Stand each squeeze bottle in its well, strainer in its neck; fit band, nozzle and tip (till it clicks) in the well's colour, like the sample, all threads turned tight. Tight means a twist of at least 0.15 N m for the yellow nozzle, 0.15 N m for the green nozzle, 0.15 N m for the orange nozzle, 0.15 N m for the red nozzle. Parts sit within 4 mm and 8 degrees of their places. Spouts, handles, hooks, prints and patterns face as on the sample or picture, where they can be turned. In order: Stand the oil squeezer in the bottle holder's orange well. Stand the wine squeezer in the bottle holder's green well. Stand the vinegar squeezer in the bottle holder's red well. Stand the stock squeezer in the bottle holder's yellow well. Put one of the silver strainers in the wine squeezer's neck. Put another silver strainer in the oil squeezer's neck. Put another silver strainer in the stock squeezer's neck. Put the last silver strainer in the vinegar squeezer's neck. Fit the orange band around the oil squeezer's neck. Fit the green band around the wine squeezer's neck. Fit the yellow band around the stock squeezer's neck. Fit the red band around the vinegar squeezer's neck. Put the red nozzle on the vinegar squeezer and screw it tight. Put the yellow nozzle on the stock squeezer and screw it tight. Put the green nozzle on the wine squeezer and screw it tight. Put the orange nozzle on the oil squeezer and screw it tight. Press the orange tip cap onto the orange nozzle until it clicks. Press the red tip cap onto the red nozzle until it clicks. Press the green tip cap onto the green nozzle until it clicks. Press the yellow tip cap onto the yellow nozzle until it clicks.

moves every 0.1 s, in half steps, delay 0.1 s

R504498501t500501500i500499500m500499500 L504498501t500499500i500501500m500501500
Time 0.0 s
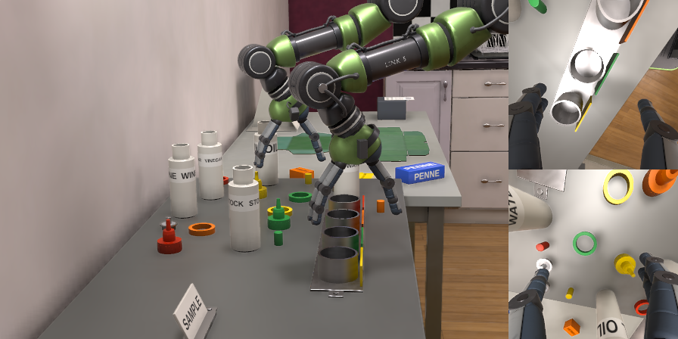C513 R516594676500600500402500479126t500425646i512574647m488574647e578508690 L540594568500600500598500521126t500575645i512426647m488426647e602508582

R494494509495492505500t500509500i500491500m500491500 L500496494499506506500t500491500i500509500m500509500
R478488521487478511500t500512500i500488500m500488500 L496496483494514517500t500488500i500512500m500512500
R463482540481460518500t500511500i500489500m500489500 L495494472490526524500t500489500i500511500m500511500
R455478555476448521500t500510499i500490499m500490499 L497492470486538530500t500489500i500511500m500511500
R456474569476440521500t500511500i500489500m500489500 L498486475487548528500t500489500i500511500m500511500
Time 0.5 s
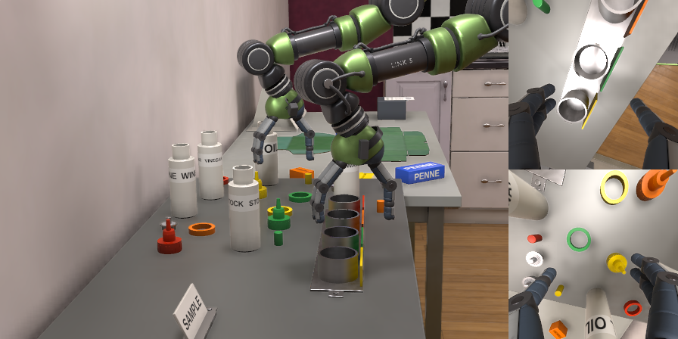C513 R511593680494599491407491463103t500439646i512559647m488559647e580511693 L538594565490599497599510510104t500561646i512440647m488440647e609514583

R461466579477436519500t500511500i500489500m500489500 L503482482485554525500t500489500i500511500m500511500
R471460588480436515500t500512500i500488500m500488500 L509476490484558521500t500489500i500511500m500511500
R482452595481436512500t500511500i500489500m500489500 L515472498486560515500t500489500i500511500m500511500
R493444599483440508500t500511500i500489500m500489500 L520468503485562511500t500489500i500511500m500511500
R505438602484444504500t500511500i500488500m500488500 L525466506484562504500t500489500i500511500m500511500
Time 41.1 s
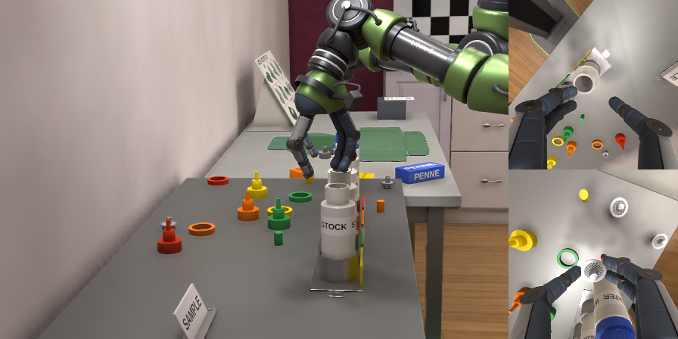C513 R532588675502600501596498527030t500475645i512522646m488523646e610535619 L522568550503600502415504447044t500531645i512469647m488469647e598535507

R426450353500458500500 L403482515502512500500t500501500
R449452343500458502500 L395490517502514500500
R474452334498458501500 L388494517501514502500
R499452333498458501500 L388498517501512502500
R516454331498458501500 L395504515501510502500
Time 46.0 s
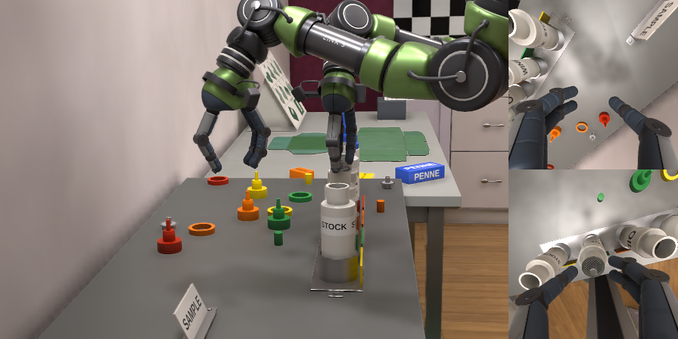C513 R534570578500600502531498595044t500469645i512530647m488530647e621535613 L488567556503600502410503457045t500531645i512470646m488470646e575530519

R536402587500526500500
R547426621500536500500
R557460649502548500500
R564486663502556499500
R567504668502564499500
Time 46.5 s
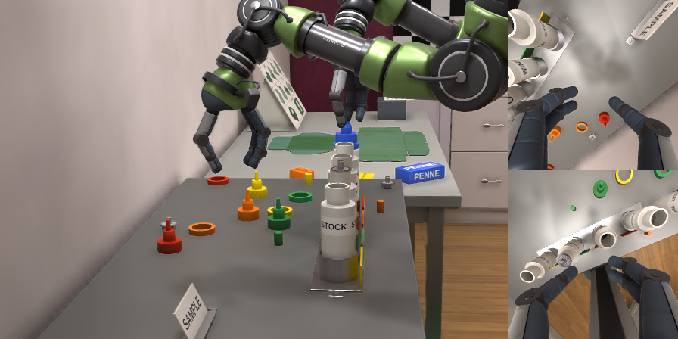C513 R542556600500600501553499585044t500469645i512530647m488530647e630534612 L488567556503600502410503457045t500531645i512470646m488470646e575530519

R566514670502568499500
R566518670502572499500
R566518670502576499500
R566518670502578499500
R566518672502578499500
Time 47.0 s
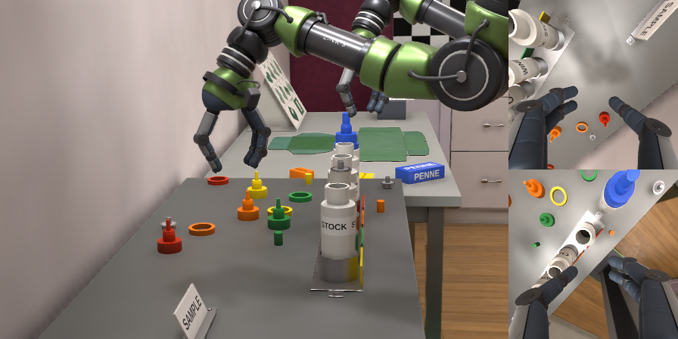C513 R554559633501600500586499551044t500469645i512530647m488530647e637533601 L488567556503600502410503457045t500531645i512470646m488470646e575530519

R568520672502576499500
R567520674502574499500
R568524672502570499500
R566530670502564499500
R562552660502556499500
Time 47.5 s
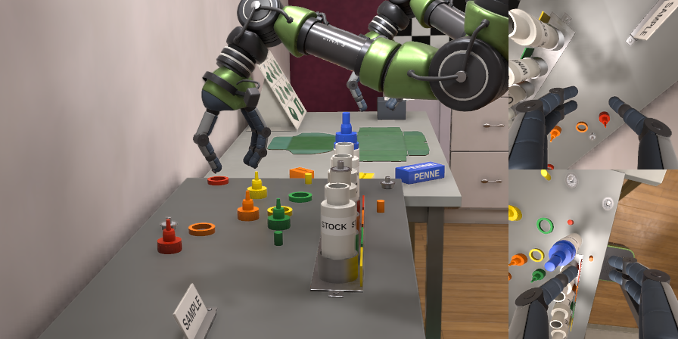C513 R565563667502600499600498504044t500469645i512530647m488530647e627534599 L488567556503600502410503457045t500531645i512470646m488470646e575530519

R558576647504548499500
R546612619504538499500
R536640587504528499500
R524660553
R514666526
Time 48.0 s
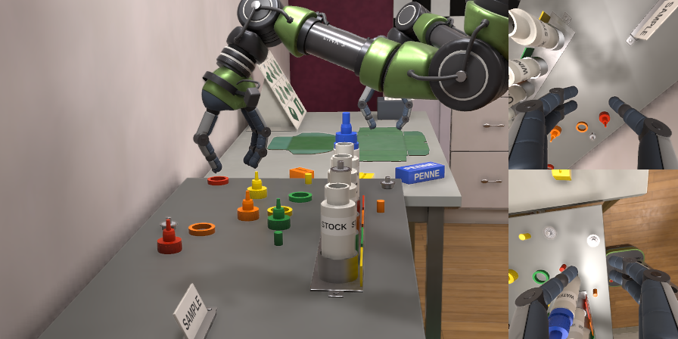C513 R573584689502600499598498480044t500469645i512530647m488530647e621535606 L488567556503600502410503457045t500531645i512470646m488470646e575530519

R508644510
R504612501
R502570499
hold
hold
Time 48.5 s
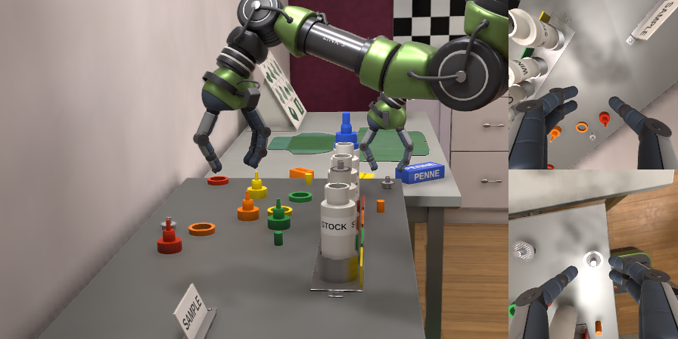C513 R574605691502600500598498478044t500469645i512530647m488530647e620535607 L488567556503600502410503457045t500531645i512470646m488470646e575530519

hold
hold
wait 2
R501516496
R501534496498502500500i500499500
R499544496t500503500i500497500m500498500
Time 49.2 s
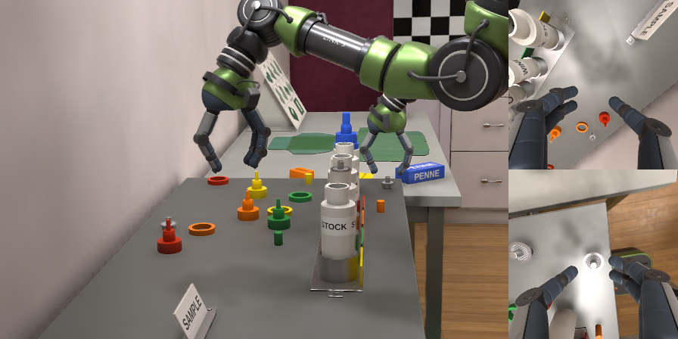C513 R574607691502600500598498478044t500469645i512530647m488530647e620535607 L488567556503600502410503457045t500531645i512470646m488470646e575530519

R500540498i500496500m500497500
R500528498t500505500i500495500m500495500
R502516499t500505500i500495500m500495500
Rt500505500i500495500m500495500
Rt500505500i500495500m500495500
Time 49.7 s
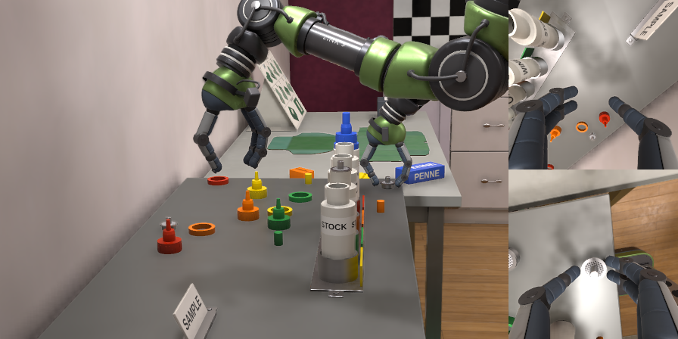C513 R574613690502600499597498478033t500474645i512524647m488525647e620535609 L488567556503600502410503457045t500531645i512470646m488470646e575530519

R500500498t500499500i500499500m500495500
Rt500501500i500499500m500499500
Rt500504499i500497499m500499499
R500494498
R502474499
R502444499m500498500
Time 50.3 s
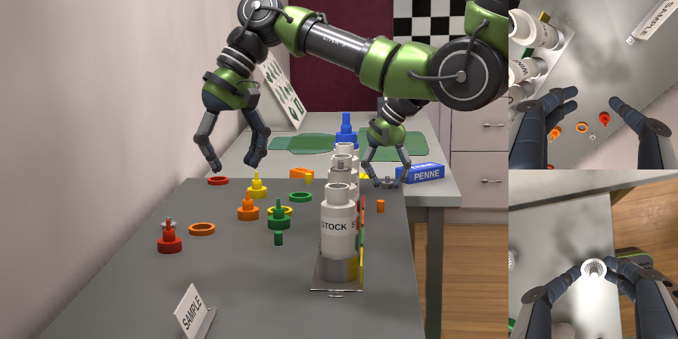C513 R574613690502600499597498478030t500476646i512523647m488523646e620535608 L488567556503600502410503457045t500531645i512470646m488470646e575530519

R502400500
R500362498
R500336494500498500500
R498324485500496500500
R489328462500490500500
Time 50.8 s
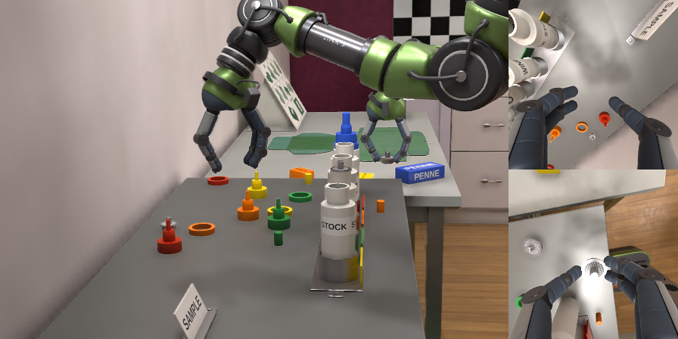C513 R574591690502600500598498478030t500476646i512523647m488523647e621535606 L488567556503600502410503457045t500531645i512470646m488470646e575530519

R477342436500484500500
R463372402500472500500
R450404372498462500500
R441440349498450500500
R437464335498442500500
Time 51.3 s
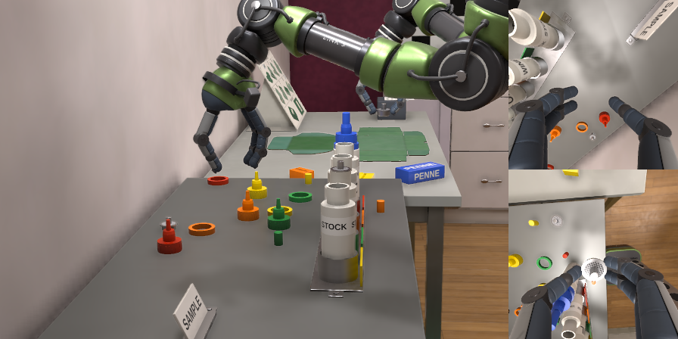C513 R567565675502600501600498493030t500476646i512523647m488523647e625534601 L488567556503600502410503457045t500531645i512470646m488470646e575530519

R434482330498436501500
R433488326498432501500
R431492326498428501500
R431494326498426501500
R431496326498426501500
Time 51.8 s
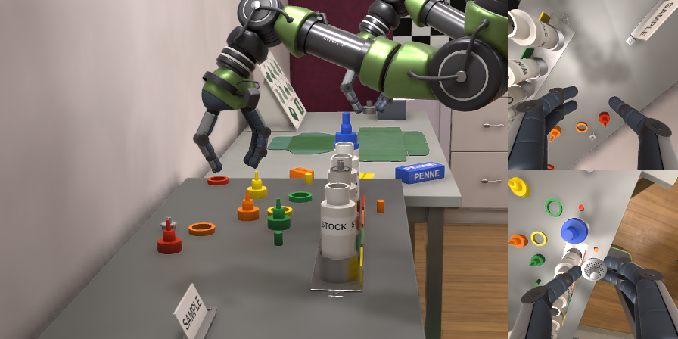C513 R554561643502600501593497536030t500476646i512523647m488523647e636533600 L488567556503600502410503457045t500531645i512470646m488470646e575530519

R430498327498428501500
R433510332498432501500
R439524344498440501500
R454540379498456501500
R471548418498472501500
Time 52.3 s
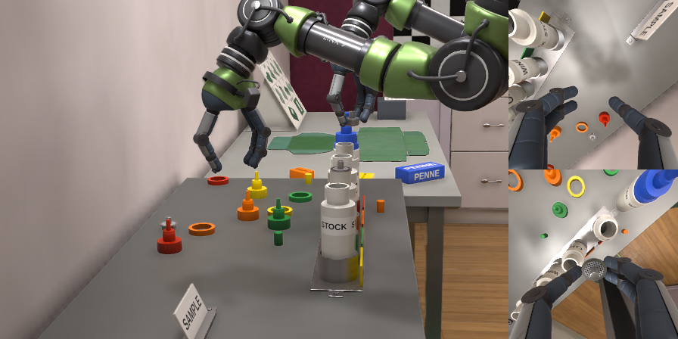C513 R542562611502600502568497573030t500476646i512523647m488523647e633534610 L488567556503600502410503457045t500531645i512470646m488470646e575530519

R486540457
R495524480498492501500
hold
hold
hold
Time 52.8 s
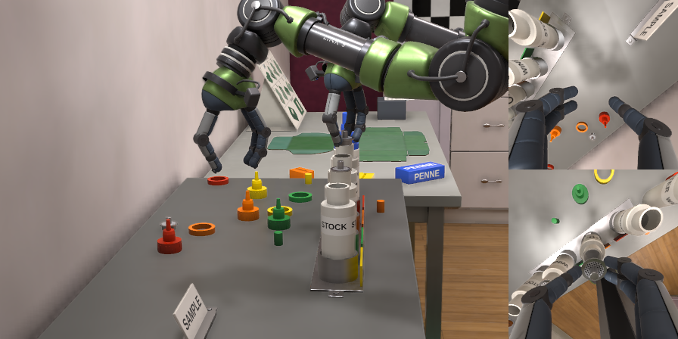C513 R539568603501600501561498579030t500476646i512523647m488523647e633534611 L488567556503600502410503457045t500531645i512470646m488470646e575530519

hold
hold
R498506501
R495514505
R493520504
R495522503
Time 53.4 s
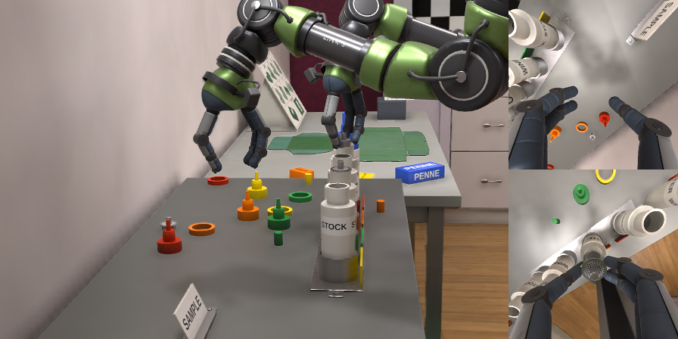C513 R538570604501600501561498579030t500476646i512523647m488523647e632534611 L488567556503600502410503457045t500531645i512470646m488470646e575530519

R498520500
R502518499
R502516499
R502514499
hold
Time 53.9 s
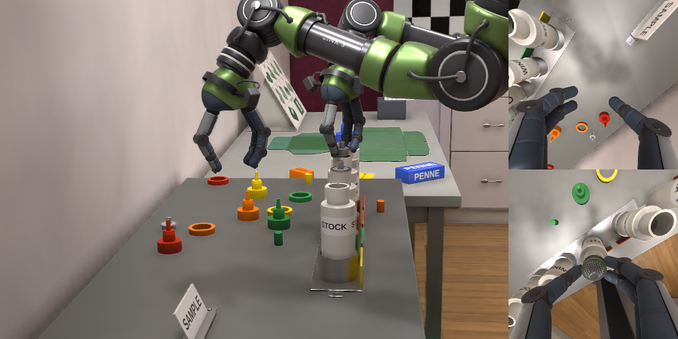C513 R538574604501600501561498579030t500476646i512523647m488523647e632534611 L488567556503600502410503457045t500531645i512470646m488470646e575530519

hold
hold
hold
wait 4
R502506500
R502512500t500502499
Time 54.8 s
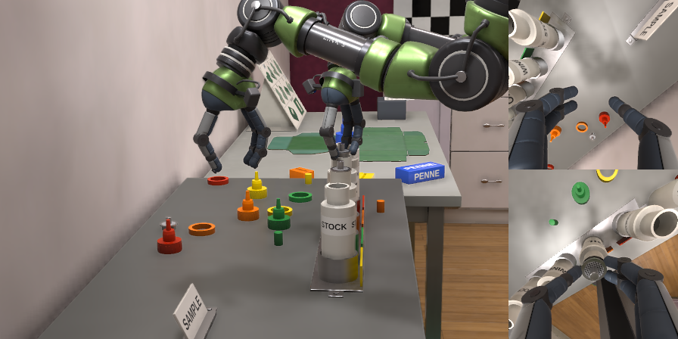C513 R538574604501600501561499579030t500476646i512523647m488523647e633534611 L488567556503600502410503457045t500531645i512470646m488470646e575530519

R502514499t500501500i500499500m500499500
Rt500499500i500501500m500501500
R502504499t500498500i500502500m500502500
Rt500496500i500504500m500504500
R502498500t500495500i500505500m500505500
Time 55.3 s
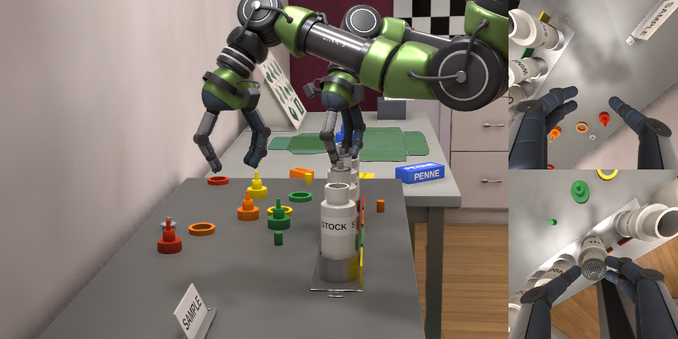C513 R538576604501600501561498579035t500473646i512525647m488525647e633534611 L488567556503600502410503457045t500531645i512470646m488470646e575530519

R500494500t500495500i500506500m500506500
R497484505500504500500i500504500
R492472515500506500500
R481460534500514500500
R470456554500520500500
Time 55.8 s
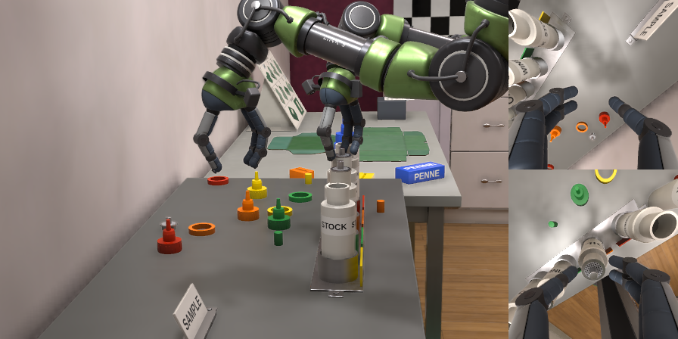C513 R536573606501600501563499578045t500469646i512531647m488531647e631534611 L488567556503600502410503457045t500531645i512470646m488470646e575530519

R459456570500524500500
R458462576500526500500
R463478565502522500500
R476494547502516500500
R487502528
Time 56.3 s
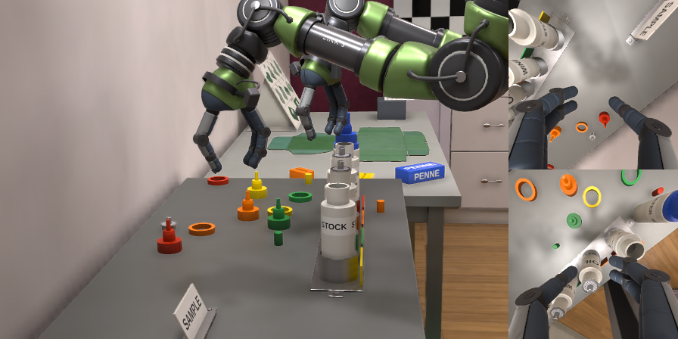C513 R529567619501600501574499567045t500468646i512531647m488531647e622535611 L488568556503600502410503457045t500531645i512470646m488470646e575530519

hold
hold
hold
hold
hold
B503493500
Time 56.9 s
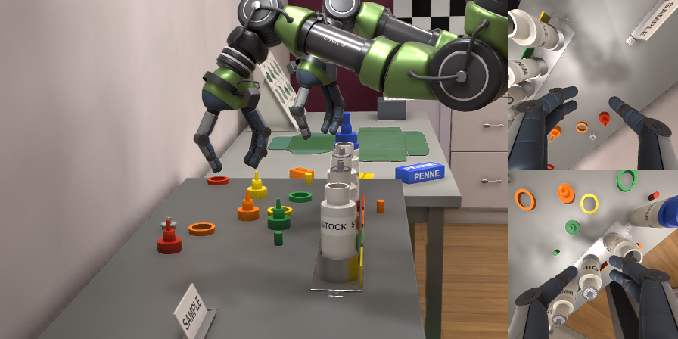C513 R528568621501600501575499566045t500468646i512531647m488531647e621535611 L488567556503600502410503457045t500531645i512470646m488470646e575530519

B508481500
B514466501
B518455501
B521446500
B523442500
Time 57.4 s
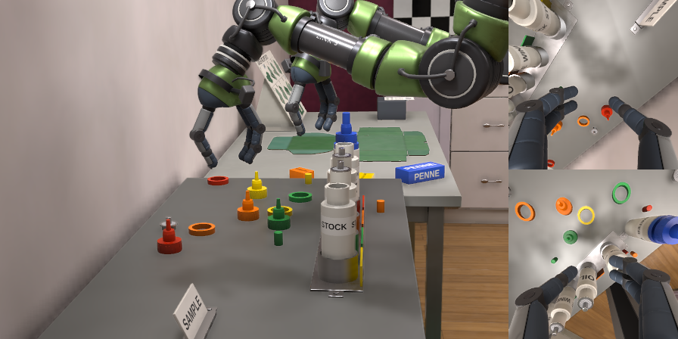C513 R524567635501600502575498566045t500468646i512531647m488531647e617535630 L485567570503600503410504457045t500531645i512470646m488470646e570530538

B523443501
B521448501
B517456500
B513467500
B508480500
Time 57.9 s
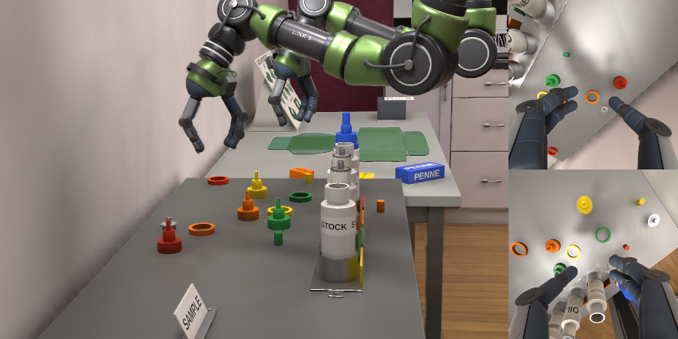C513 R517568665501600501575499566045t500468646i512531647m488531647e611535656 L478568600503600502410503457045t500531645i512470646m488470646e565530564

hold
hold
hold
hold
hold
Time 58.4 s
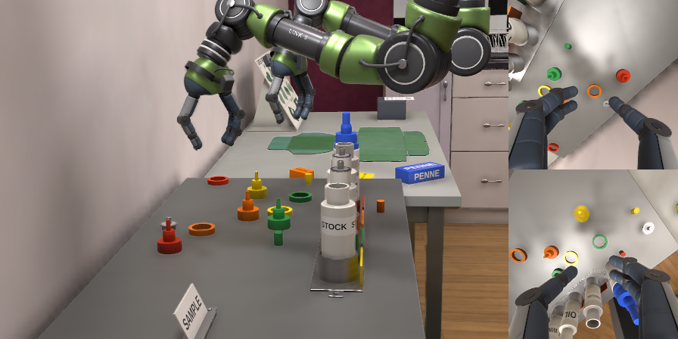C513 R517567666501600502575498566045t500468646i512531647m488531647e610535658 L477567601503600502410503457045t500531645i512470646m488470646e564530566

hold
hold
hold
hold
R503498495
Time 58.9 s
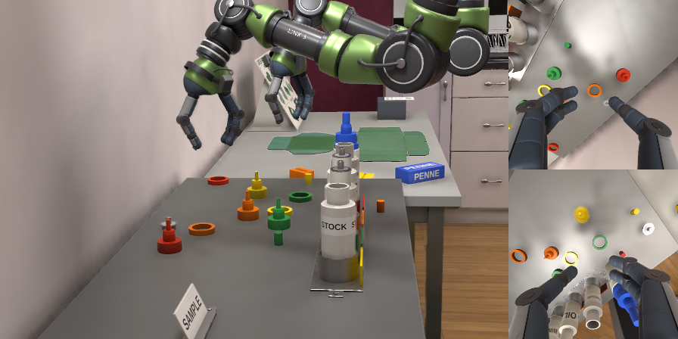C513 R516568668501600501575499566045t500468646i512531647m488531647e610535658 L477568603503600502410503457045t500531645i512470646m488470646e564530566

hold
hold
hold
hold
R502504499 L502504499
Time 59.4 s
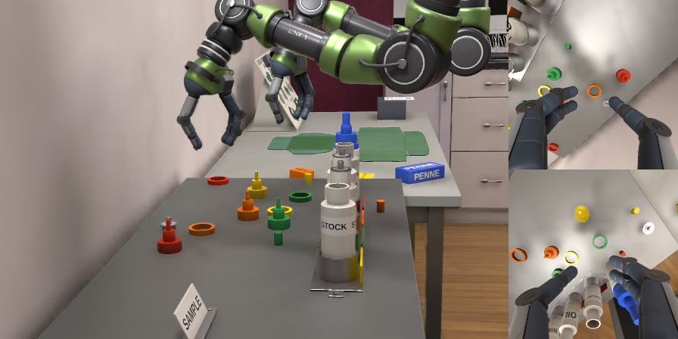C513 R516568667501600501575498566045t500468646i512531647m488531647e610535658 L477567602503600502410503457045t500531645i512470646m488470646e564530566

R502516499e498518500 L502516499e498518500
R502534499e498536500 L502534499e498536500
R502552499e498552500 L502554499e498552500
R502566499e500558500 L502566499e500558500
R502566500e500558500 L502566499e500558500
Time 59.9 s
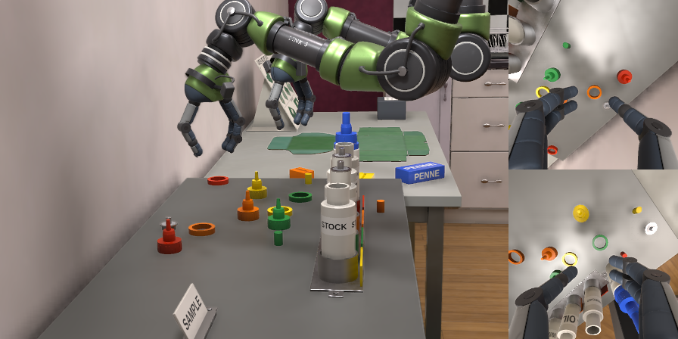C513 R516573667501600501575498566045t500468646i512531647m488531647e610541658 L477573602503600502410503457045t500531645i512470646m488470646e564536566

R502562499e500558500 L502562499e500558500
R502558499e498558500 L502558499e500558500
R502558499e498558500 L502558499e498558501
R500558498e498558501 L502558499e498558501
R500556498e498558501 L502556499e498558501
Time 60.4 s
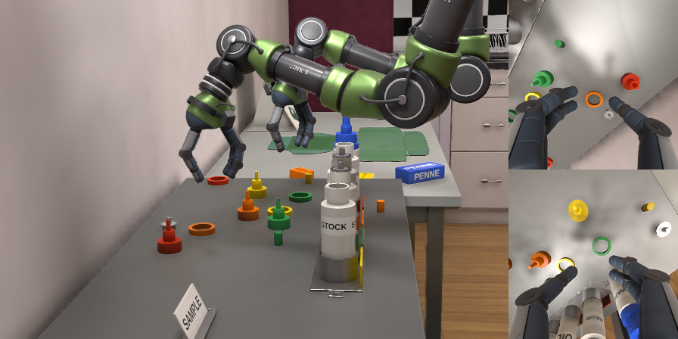C513 R516586667501600501575498566045t500468646i512531647m488531647e611553658 L477586602503600502410503457045t500531645i512470646m488470646e564548566

R500554500e498558501 L500556500e498558501
R502550500e496558501 L500550500e498558501
R502538500e494554500 L500538498e495552503
R502522499 L502522499
hold
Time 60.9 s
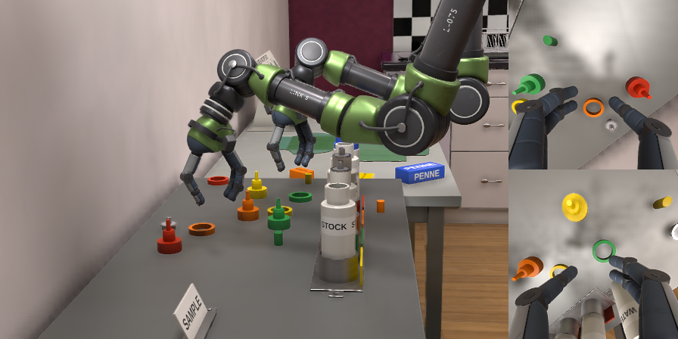C513 R516596667501600501575499566045t500468646i512531647m488531647e610564658 L477596602503600502410503457045t500531645i512470646m488470646e564558566

hold
hold
L500498500
L487496509500498500500
L471492524500492500500
L440502549500478500500
